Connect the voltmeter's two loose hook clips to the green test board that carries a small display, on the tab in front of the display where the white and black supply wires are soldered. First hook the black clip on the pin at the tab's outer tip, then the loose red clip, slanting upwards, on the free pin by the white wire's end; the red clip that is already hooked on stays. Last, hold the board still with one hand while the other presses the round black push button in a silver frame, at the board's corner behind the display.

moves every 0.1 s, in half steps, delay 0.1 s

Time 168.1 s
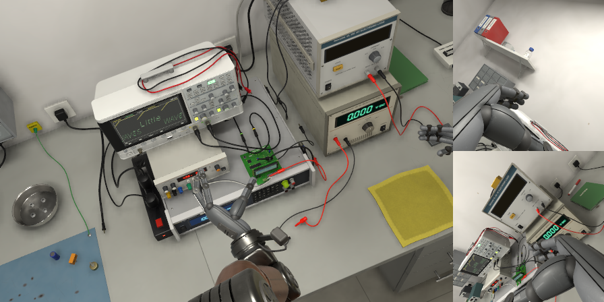C556 R581718391400492495492540591080t513490603i518589604m503590605r489590602e627647335 L472684356512494599596526490081t513510603i518411604m503411605r489410602e484627278

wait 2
Rm500499500
Ri498500500m500484499r500491501
Ri496500500m500463488r500464495
Ri496500500m501452468r502446473
Ri497500500m502462463r502455456
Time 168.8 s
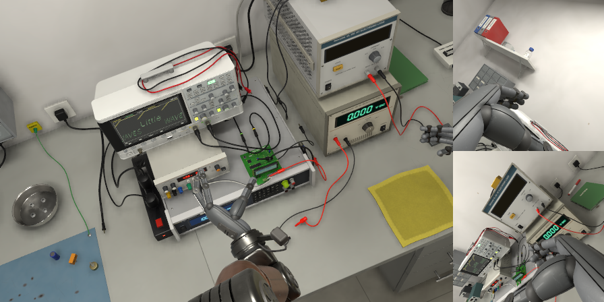C556 R581718391400492495492540591069t513490603i515589604m503554594r489556598e627647335 L472684356512494599596526490081t513510603i518411604m503411605r489410602e484627278

Rm502482471r502478459
Rm501495487r501496477
Rm500498494
Rm500500496r500500497
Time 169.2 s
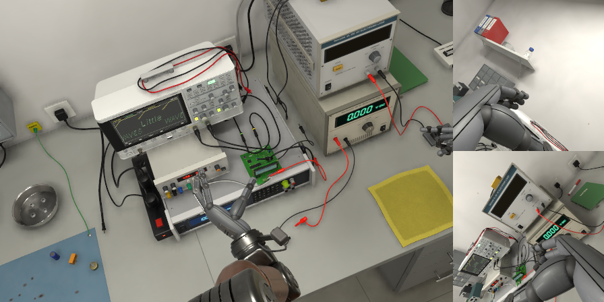C556 R581718391400492495492540591060t513490603i513589604m505537566r491534558e627647335 L472684356512494599596526490081t513510603i518411604m503411605r489410602e484627278

Lt506497501i500497499m500499500
Lt531478501i501492497m500492499r500497499
Lt549452489i503479488m500481496r499489496
Lt544430472i504473481m500470487r497477487
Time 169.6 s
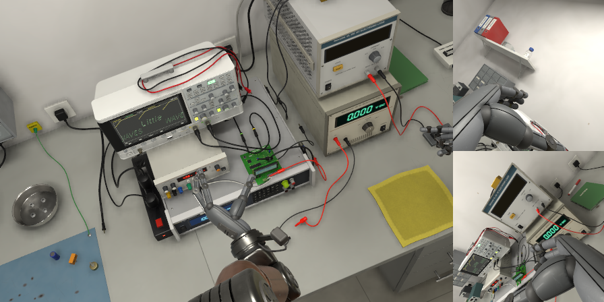C556 R581718391400492495492540591061t513489603i513589604m505537563r491534556e627647335 L472684356512494599596526490081t530501605i518407603m503406605r489409602e484627278

Lt512423460i504476481m500470483r496474483
Lt491443467i502485486m500483489
Li501497497m500492493r498492493
Li499503503r499497497
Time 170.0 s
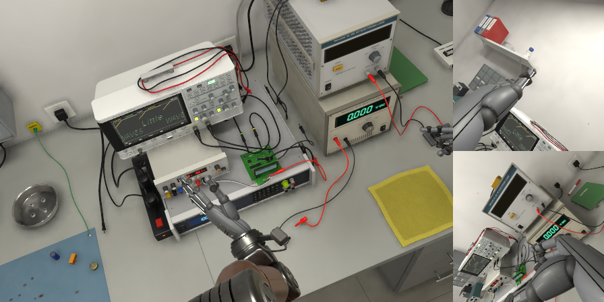C556 R581718391400492495492540591061t513489603i513589604m505537563r491534556e627647335 L472684356512494599596526490030t558421566i522380583m503375590r486382586e484627278

Lt495504504i494523518m500520512r500508507
Lt493517510i492550524m500560513r502543517
Lt485530510i493568518m501584486r505577499
Lt475538502i497555507m502568462r506575467
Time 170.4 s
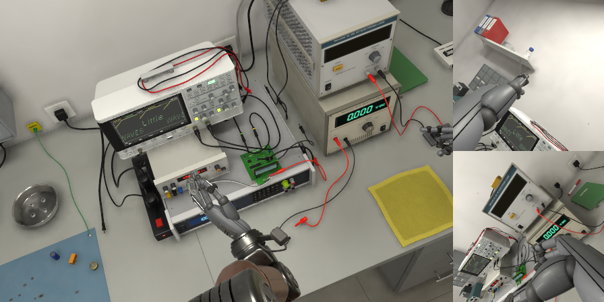C556 R581718391400492495492540591061t513489603i513589604m505537563r491534556e627647335 L472684356512494599596526490000t547424571i515411604m503412605r486405599e484627278

Lt475533497m502534460r505545458
Lt482522494m501508479r502513470
Lt491509497m500501493
Rt500501500i500499500 Lt496503497i500503499m500500498r500500495
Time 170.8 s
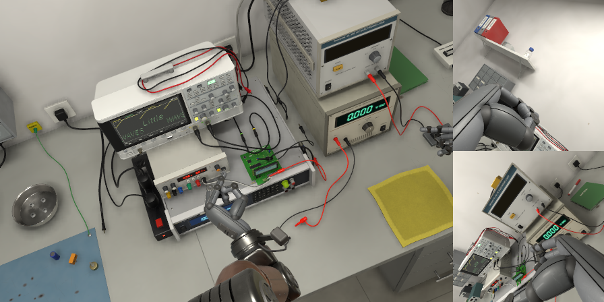C556 R581718391400492495492540591061t513489603i513589604m505537563r491534556e627647335 L472684356512494599596526490000t521460570i514454606m505464564r492466560e484627278

R492502498503498497500t500512501i499489501 L501504504499502504500t498502498i501505498r500500496
R478508496505496491500i500487501 L501510511499506510500
R462516494508494486500t500515501i500485501 L501520519499512518500
R451520490512492480500t500513500i500487500 L501528525499516527500i500501500
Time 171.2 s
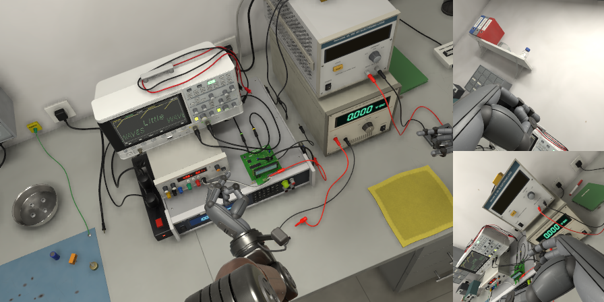C556 R577721390400498492492537592042t513501604i513576605m505537563r491534556e626646335 L472686358517496598593533485000t518463567i515460604m505463562r492466555e483629282

R445524489513492477500t500513500i500487500 L502530530498518531500
R445524489513492475500t500513500i500488500 L504530530498518531500
R443522488513490475500t500511500i500489500 L503530528498518531500
R443522488513490477500t500509500i500495500 L503530528498518529500
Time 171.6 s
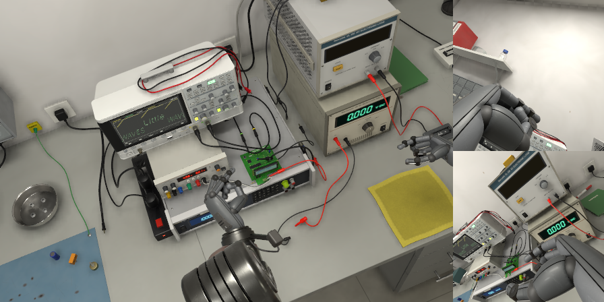C556 R566726388402515487492530595022t513514605i513563605m505537563r491534556e622646336 L473692364529502596582550474000t518463567i515460604m505463562r492466555e481635289

R443524488515490477500t500502500i500495500 L504530530500520529500
R443524488515490475500t500503500 L504530530498520531500
R443522488513490475500t500504499i500494499m500500499 L505530528498518531500
R443522488513492477500t501517496i502483495m500500498r500500498 L505528528498518529500
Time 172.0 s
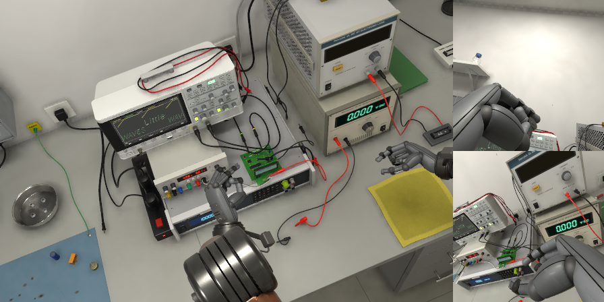C556 R554732385408534482490522597014t513520605i513557605m505537563r491534556e615645338 L475699370541511590564567462000t518463567i515460604m505463562r492466555e480641297

R443524488513492477500t500506499i500494499m500500499r500500499 L504528530498518529500
R441524488513490477500t500498501i500505501m500500501r500500501 L504528530498518531500e508528531
R442524486513490477500r500500501 L504528530498518531500
R444524486515490475500i499507501m500500501 L506528531498518531500
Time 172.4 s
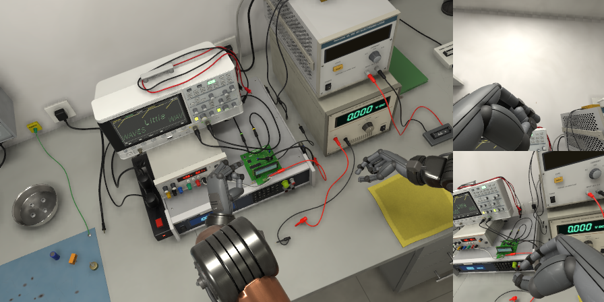C556 R541738382417552480486514598005t513526604i513552604m505537562r491534555e607644340 L476706377550522584542578454000t518463567i515460604m505463562r492466555e480648303

R443524488515492475500 L506528531498518529500
R441524488513492477500 L506530529498518529500
R441524488513490477500e423498493 L504530530498518531500
R441524488515490477500 L506528531500518531500
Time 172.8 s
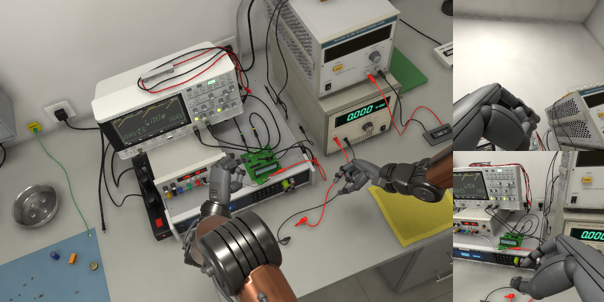C556 R529744380429568481481507598011t513523605i513556605m505537563r491534555e594644341 L477713383555535576517584449000t518463567i515460604m505463562r492466555e481654309

R441522488515492475500 L506526531500518529500
R442524486513492475500 L506528529498518531500
R442524486513490477500 L506528529498518531500
R442524486515490477500 L506528531498518529500
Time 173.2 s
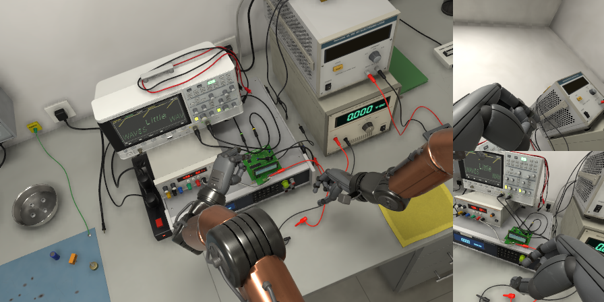C556 R515750377445582485474500596011t513522605i513556605m505537563r491534555e571645336 L479721390556550566487584447000t518463567i515460604m505463562r492466555e483662314

R440524485515492477500 L508528531498518529500
R440524485513492477500 L506528529498516531500
R447522487512492479500 L505524526499514527500e514532518
R459518491511494482500 L507518521500512521500
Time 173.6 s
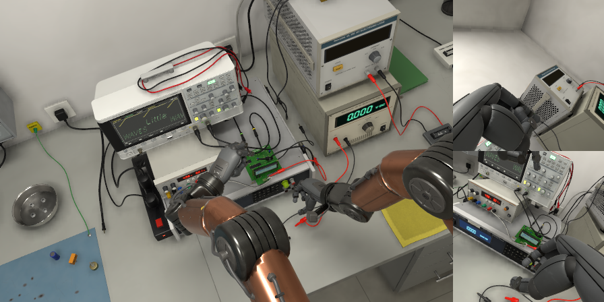C556 R505755374460591490468496595011t513522605i513556605m505537563r491534555e557647330 L480727396552561559465579449000t518463567i515460604m505463562r492466555e485668317

R475510493507496490500 L506512514501508513500
R490502497
L500500500499500502500
hold
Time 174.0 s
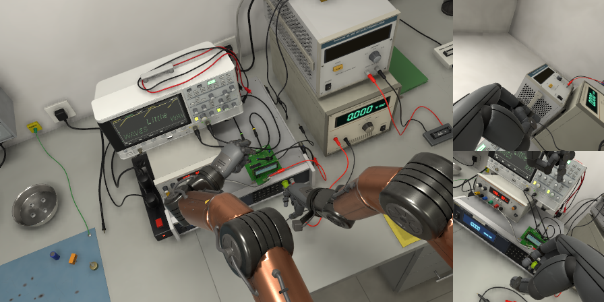C556 R500757374466594493465494593011t513522605i513556605m505537563r491534555e548650324 L480729398550565557457576451000t518463567i515460604m505463562r492466555e486672319

hold
hold
hold
L501498498
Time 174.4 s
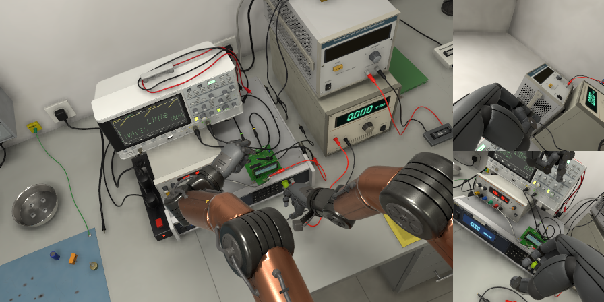C556 R500757374466594493465494594011t513522605i513556605m505537563r491534555e548650324 L480729398550566557456575451000t518463567i515460604m505463562r492466555e486672319

hold
hold
hold
R501504498 L500502500
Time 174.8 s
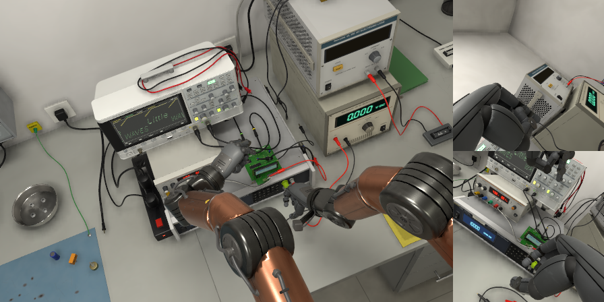C556 R500757374466594493465494594011t513522605i513556605m505537563r491534555e548650324 L480729398550566557456575451000t518463567i515460604m505463562r492466555e486672319

R501514498e495514496 L500512500e500514500
R500526500e497528495 L501526498e500528500
R500538500e499540498 L501540498e500540500
R500546500e498546501 L500548500e499548502
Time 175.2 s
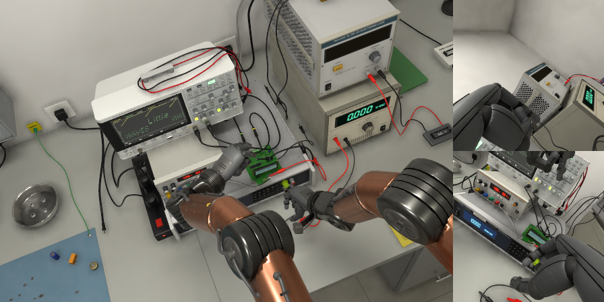C556 R500762374466594493465495594011t513522605i513556605m505537563r491534555e547653324 L480734398550566557456575451000t518463567i515460604m505463562r492466555e486675319

R500550500e495548503 L500550500e498550501
R500546500e498544501 L500546500e498544499
R501540498e500540500 L500540500e500540500
R501538498e500540500 L501538498e500540500
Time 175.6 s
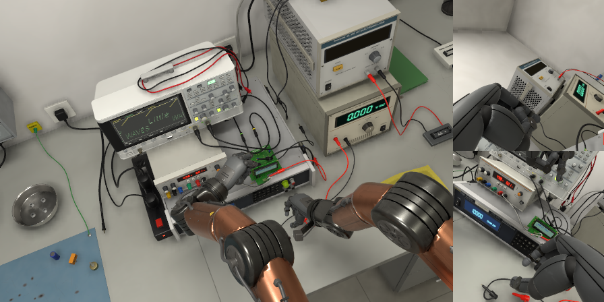C556 R500772374466594493465494594011t513522605i513556605m505537563r491534555e546663324 L480744398550566557457576451000t518463567i515460604m505463562r492466555e486685320

R500540500e500540500 L501538498e500540500
R500540500e500540500 L500538500e500540500
R500538500e502540501 L500538500e500540500
R501538498e502540501 L502540501e500540500
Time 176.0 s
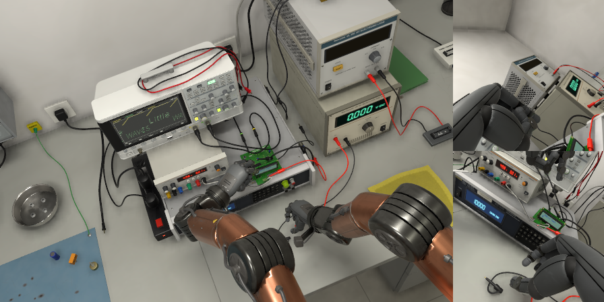C556 R500782374466594493465494594011t513522605i513556605m505537563r491534555e547674324 L480754398550566557456576451000t518463567i515460604m505463562r492466555e486696320

R501538498e500540500 L502538499e500540500
R500540500e500540500 L501540498e500540500
R500538500e500540500 L500538500e500540500
R500532500e503534497 L500532500e502536499
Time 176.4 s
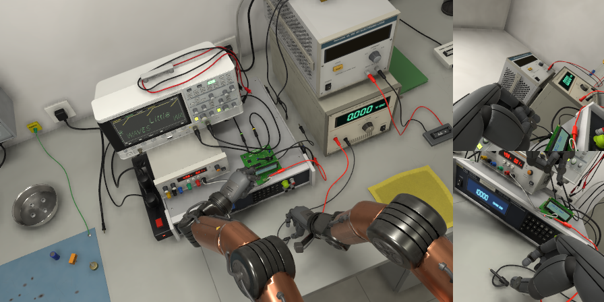C556 R500791374466594493465494594011t513522605i513556605m505537563r491534555e547683324 L480763398550566557456576451000t518463567i515460604m505463562r492466555e486705320

R500518500e505522495 L500518500e502524499
hold
hold
hold
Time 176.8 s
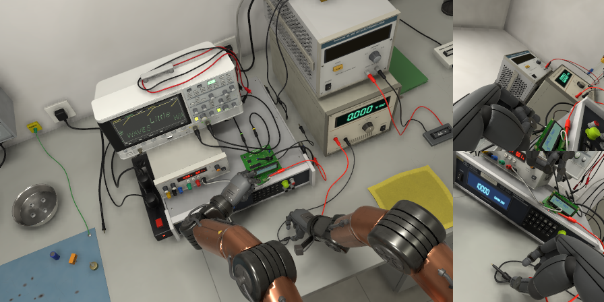C556 R500793374466594493465494594011t513522605i513556605m505537563r491534555e547686323 L480765398550566557456576451000t518463567i515460604m505463562r492466555e486708319

hold
hold
R495522503501496498500
R490540506501494498500
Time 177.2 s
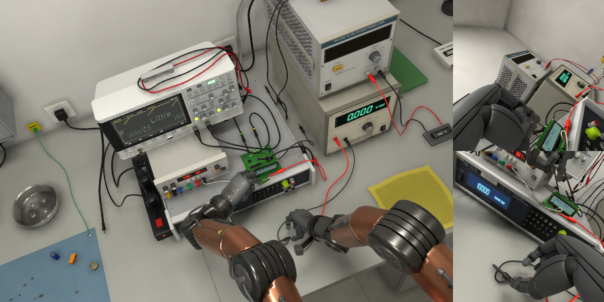C556 R500795374466594492464495593011t513522605i513556605m505537563r491534555e547687324 L480765398550566557456576451000t518463567i515460604m505463562r492466555e486708319

R493532504
hold
hold
hold
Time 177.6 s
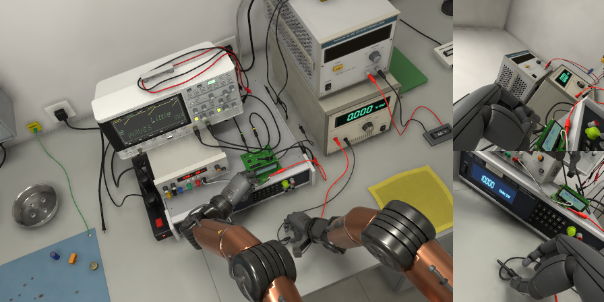C556 R499799374467594492463495593011t513522605i513556605m505537563r491534555e545691326 L480765398550566557456575451000t518463567i515460604m505463562r492466555e486708319

R499506502
R499514502
R500518500
R500516500
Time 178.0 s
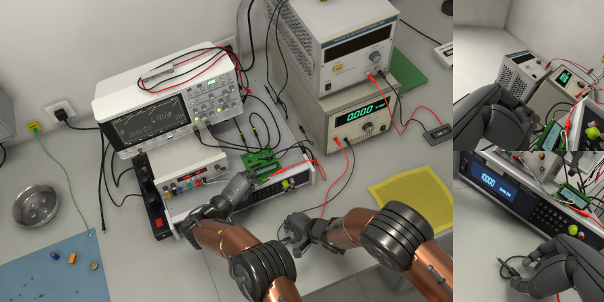C556 R499802375467594492463495593011t513522605i513556605m505537563r491534555e544693327 L480765398550566557456575451000t518463567i515460604m505463562r492466555e486708319

R500510500
hold
hold
hold
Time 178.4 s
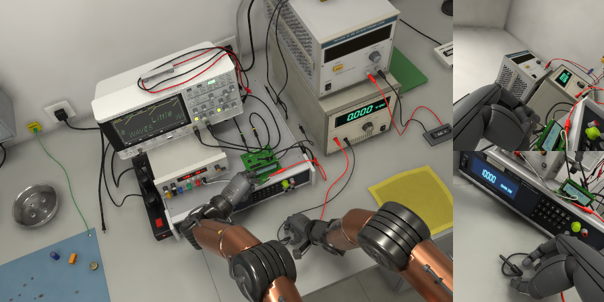C556 R499803375467594492463495593011t513522605i513556605m505537563r491534555e544694327 L480765398550566557456575451000t518463567i515460604m505463562r492466555e486708319

hold
R500502500
R500504500
R500506500
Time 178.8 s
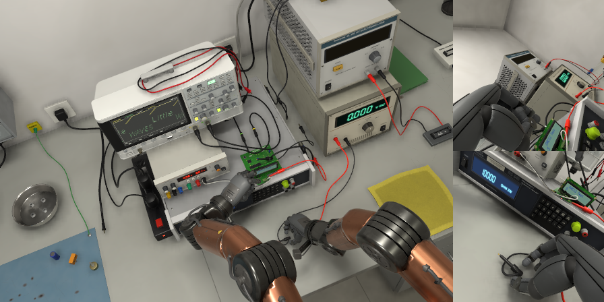C556 R499803375467594492463495593011t513522605i513556605m505537563r491534555e544694327 L480765398550566557456575451000t518463567i515460604m505463562r492466555e486708319

R501506498
R501506498
R502506499
R500500500
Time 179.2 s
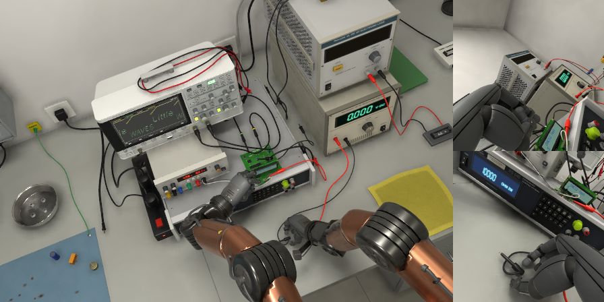C556 R499804375466594492463494593011t513523605i513556605m505537563r491534555e544695328 L480765398550566557456576451000t518463567i515460604m505463562r492466555e486708319

Rt499499500
hold
hold
hold
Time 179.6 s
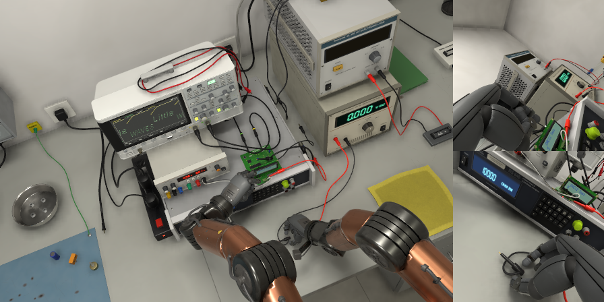C556 R499804375467594492463495593011t513522605i513556605m505537563r491534555e544695328 L480765398550566557456575451000t518463567i515460604m505463562r492466555e486708319

hold
Rt499505500i500497501
R502498499t500505500
Rt500506500i500496500
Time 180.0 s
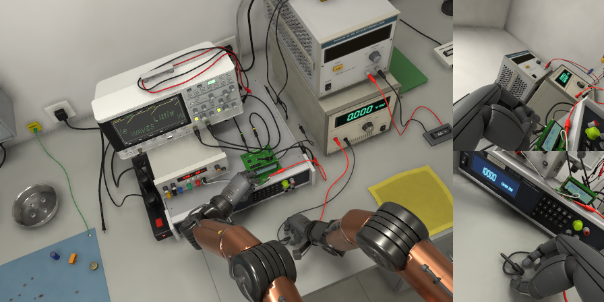C556 R499804374467594492463495593008t513525605i513555606m505537563r491534555e544695327 L480765398550566557456575451000t518463567i515460604m505463562r492466555e486708319

Rt500505500i501493500
Rt500505500i501493500
Rt500505500
Rt500505500i501493500
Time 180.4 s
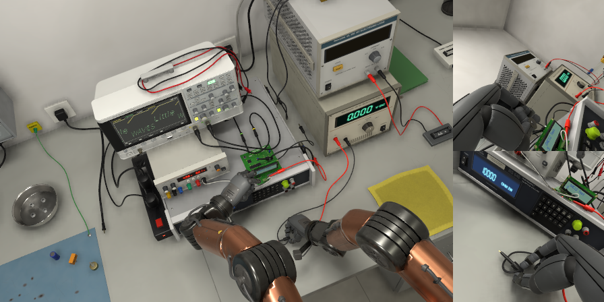C556 R499804375467594492463495593001t513529605i513549606m505537563r491534555e544695327 L480765398550566557456575451000t518463567i515460604m505463562r492466555e486708319

Rt500507498i501492498
Rt501516494i503482493m500500498r500500498
Rt502524489i504475488m500500497
Rt503525489i505474488r500500497
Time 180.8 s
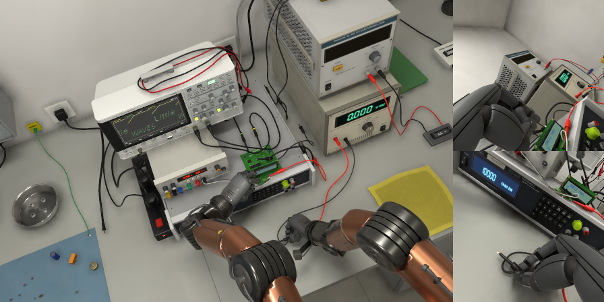C556 R499804375467594492463495593000t513531605i515547606m505537562r491534555e544695327 L480765398550566557456575451000t518463567i515460604m505463562r492466555e486708319

Rm500500497
Rm500500497r500500498
Rr500500498
Rm500500497r500500498
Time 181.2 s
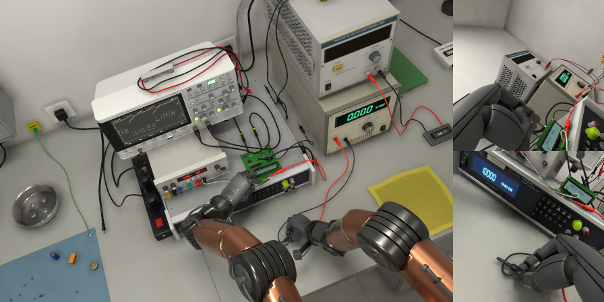C556 R499804375467594492463495593000t511532604i513546606m505537558r491534552e544695327 L480765398550566557456575451000t518463567i515460604m505463562r492466555e486708319

hold
Rm500500497r500500498
hold
hold
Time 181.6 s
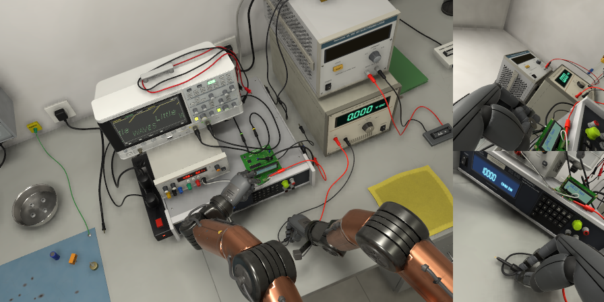C556 R499804375467594492463495593000t511532604i513546606m505537555r491534550e544695327 L480765398550566557456575451000t518463567i515460604m505463562r492466555e486708319

Rm500501498r500501498
hold
hold
R501480498
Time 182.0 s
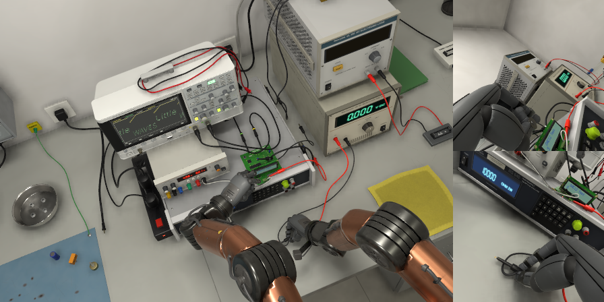C556 R499804375467594492463495593000t511532604i513546606m505538553r491535548e544695327 L480765398550566557456575451000t518463567i515460604m505463562r492466555e486708319

R501458498r500501499
R505436505504504501500
R508428517508510500500
R509432534513518499500
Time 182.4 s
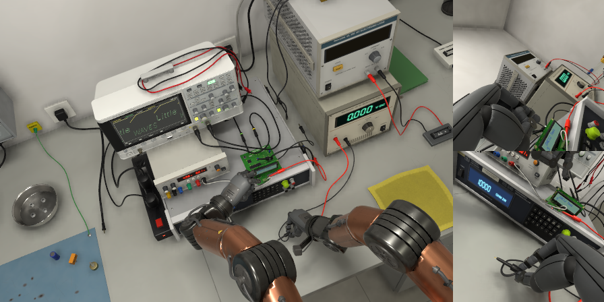C556 R500792376466594496466492594000t511532604i513546606m505538553r491536547e547686323 L480765398550566557456575451000t518463567i515460604m505463562r492466555e486708319

R510442544517522499500
R511448551519524499500
R510450553519524499500
R508452554521524500500
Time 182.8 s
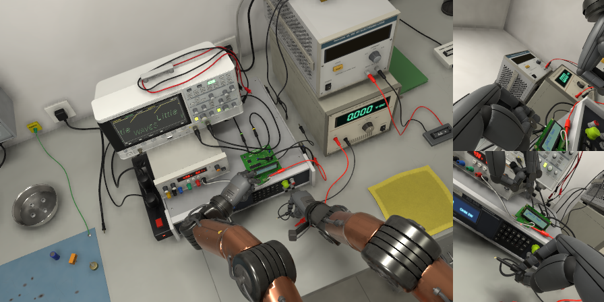C556 R502782386467594512480481596000t511532604i513546606m505538553r491536547e543683316 L480765398550566557456576451000t518463567i515460604m505463562r492466555e486708319

R504456559521524500500
R494470567519524499500
R484488570517522499500
R481500561513516499500
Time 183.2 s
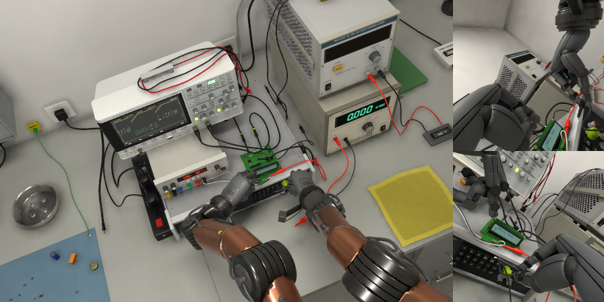C556 R501774402472591532499466594000t511532604i513546606m505538553r491536547e531693307 L480765398550566557456575451000t518463567i515460604m505463562r492466555e486708319

R483504545508510500500
R491504524
R498502508
hold
